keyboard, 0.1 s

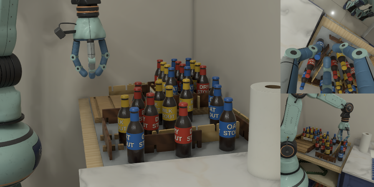R -140 212 1073, 0 100 0, -18 0 98, 25, tips 0 -21 147, 18 10 147, -18 10 147. Base. Camera 511, -1 25 97, 100 3 0

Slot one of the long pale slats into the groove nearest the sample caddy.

> f7
